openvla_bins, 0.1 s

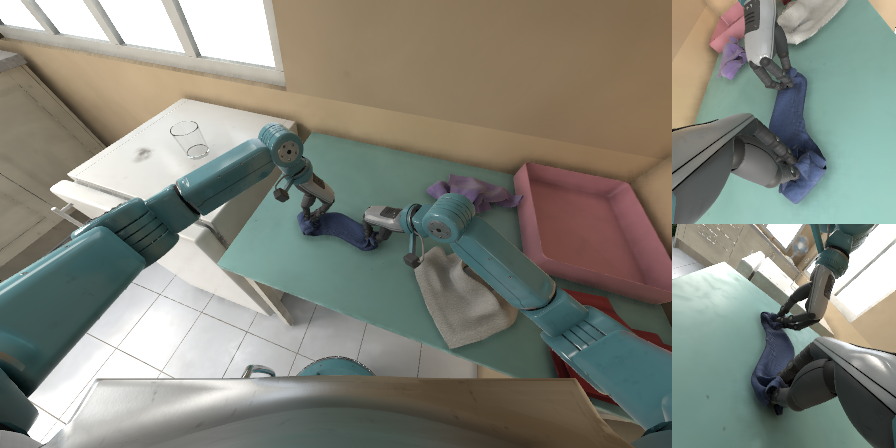R 92 32 584, -9 51 86, -73 -62 29, 0, tips 15 36 125, 22 50 125, 4 50 126. L -63 -20 602, -30 61 74, -93 0 -38, 0, tips 15 -36 125, 21 -49 125, 4 -49 126. Base. Head 0 55. Camera 1334, 0 -57 -82

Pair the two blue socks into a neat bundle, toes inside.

128 128 128 128 128 128 0 128 128 128 128 128 128 128 128 128 128 128 128 128 128 128 69 128 133 128 128 124 127 128 124 127 128 128 128 128 128
